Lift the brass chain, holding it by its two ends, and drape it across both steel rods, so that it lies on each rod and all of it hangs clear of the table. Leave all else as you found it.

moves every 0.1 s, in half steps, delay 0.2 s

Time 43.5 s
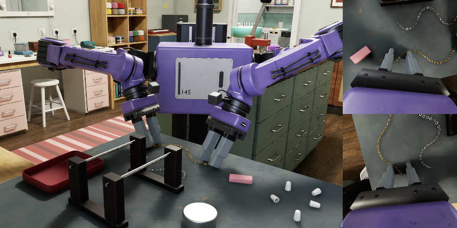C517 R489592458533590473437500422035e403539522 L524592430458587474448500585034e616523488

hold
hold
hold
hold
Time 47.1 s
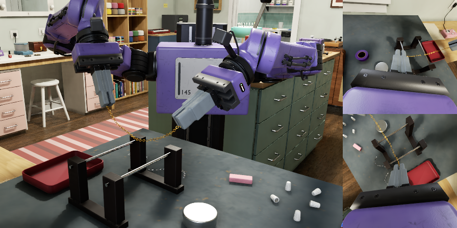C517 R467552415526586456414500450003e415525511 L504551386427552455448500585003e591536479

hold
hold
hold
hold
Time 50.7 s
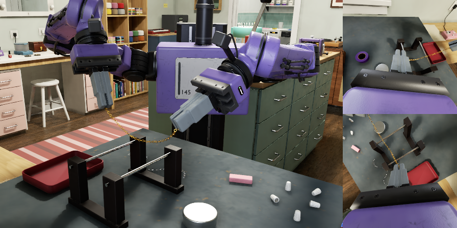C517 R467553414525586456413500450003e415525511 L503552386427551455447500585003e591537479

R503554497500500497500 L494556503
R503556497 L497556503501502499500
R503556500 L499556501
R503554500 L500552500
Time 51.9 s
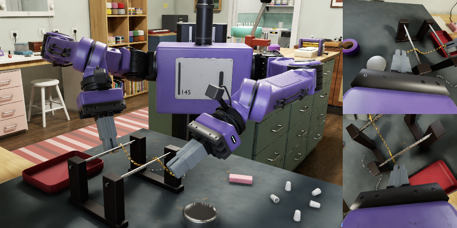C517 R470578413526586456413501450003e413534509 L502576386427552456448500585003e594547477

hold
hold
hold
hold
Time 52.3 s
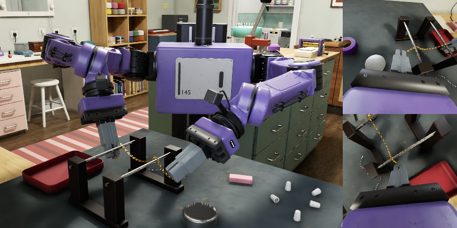C517 R470580412526586456413501450003e413534508 L501577387427552456448500585003e594547477

hold
hold
hold
hold
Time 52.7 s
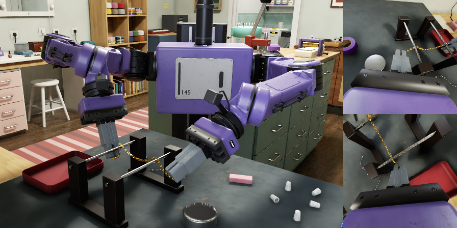C517 R470580412526586456413501450003e413534508 L501577387427552456448500585003e594547477

hold
hold
hold
hold
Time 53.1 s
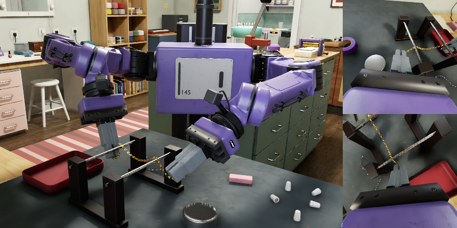C517 R470580412526586456413501450003e413534508 L501577387427552456448500585003e594547477

hold
hold
hold
hold
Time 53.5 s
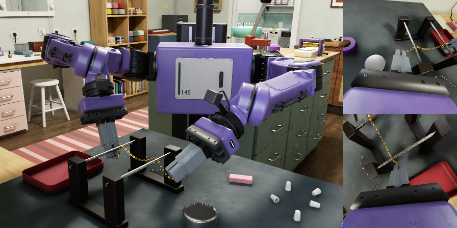C517 R470580412526586456413501450003e413534508 L501577387427552456448500585003e594547477

hold
hold
hold
hold
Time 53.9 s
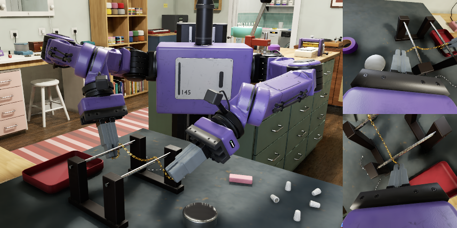C517 R470580412526586456413501450003e413534508 L501577387427552456448500585003e594547477

hold
hold
hold
hold
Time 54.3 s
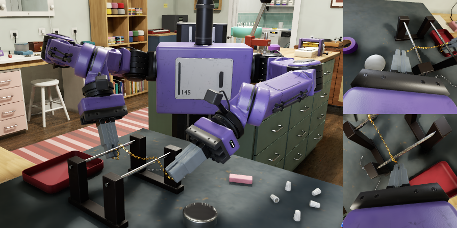C517 R470580412526586456413501450003e413534508 L501577387427552456448500585003e594547477

hold
hold
hold
hold
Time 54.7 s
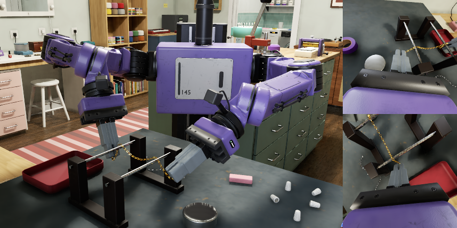C517 R470580412526586456413501450003e413534508 L501577387427552456448500585003e594547477

hold
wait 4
R500498500500500500510 L500500500500500500510
hold
hold
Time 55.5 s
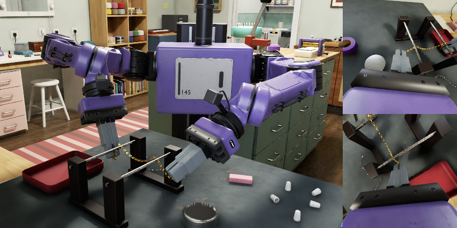C517 R470580412526586456413501450005e413534508 L501577387427552456448500585003e594547477

hold
R499498504 L504498501
R493492510 L510492501
R484482518 L521482499
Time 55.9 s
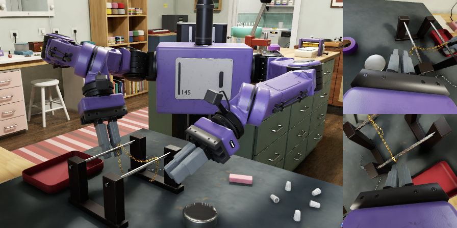C517 R470580412526586456413501450013e413534508 L501577387427552456448500585013e594547477

R474468531500500503500 L533468499
R465456544 L547458502500498497500
R456446555 L559448506503498494500
R449438565 L572442510507500487500
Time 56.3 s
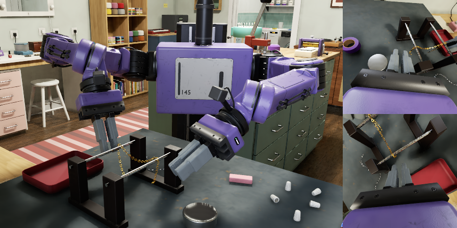C517 R467576415525586456413500450013e410533513 L505574386427552456448500585013e598545477

R445434575 L579436514511500480500
R443430579 L583436519516500476500
R443432579 L586436521517500472500
R449438571500500500540 L578444519517500475540
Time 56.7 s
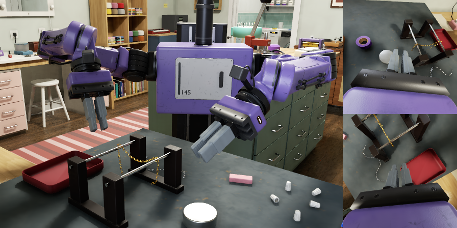C517 R458566427525586455413499450013e403534525 L517564388432559457447500585013e605536480

R462454555501500501540 L561456516513500479540
R474470537503500500525 L540472509509500486540
R487484518503500500500 L521486504504500493510
R494494506
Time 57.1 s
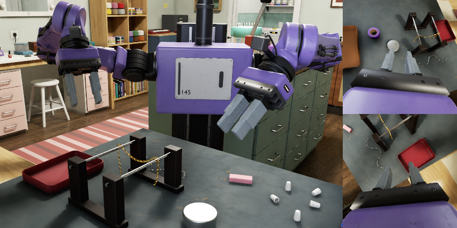C517 R450556438525586455413499450053e400536533 L530555391441571463447500585054e606528483

hold
hold
hold
hold
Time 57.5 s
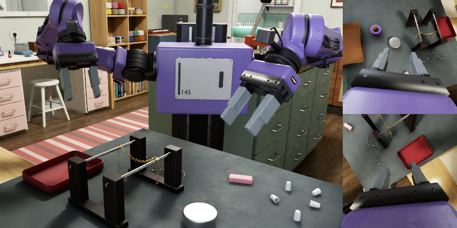C517 R449554439525586456413500450056e399536534 L531554391442573464447500585056e606528483

hold
hold
hold
L500500500
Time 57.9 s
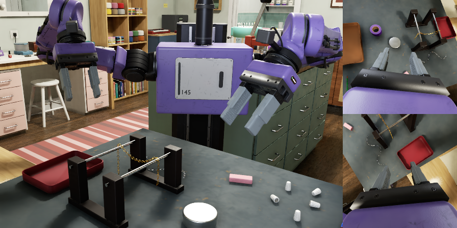C517 R449554440525586456413500450056e399536534 L531554392442573464447500585056e606528483

hold
hold
hold
hold
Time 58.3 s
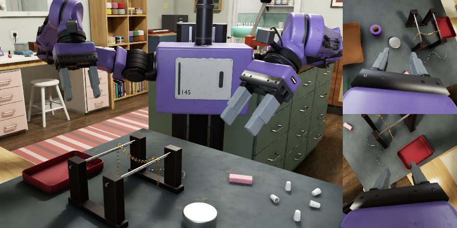C517 R449554440525586456413500450056e399536534 L531554391442573464447500585056e606528483

hold
hold
hold
hold
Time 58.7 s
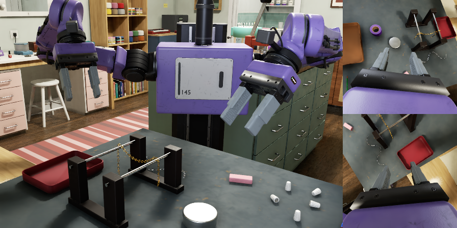C517 R449554439525586456413500450056e399536534 L531554391442573464447500585056e606528483

hold
hold
hold
hold
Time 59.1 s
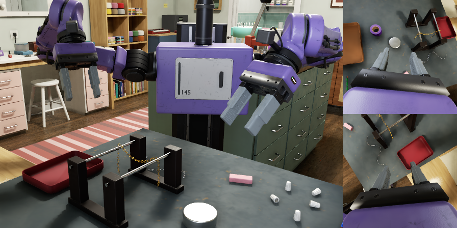C517 R449554439525586456413500450056e399536534 L531554391442573464447500585056e606528483

done
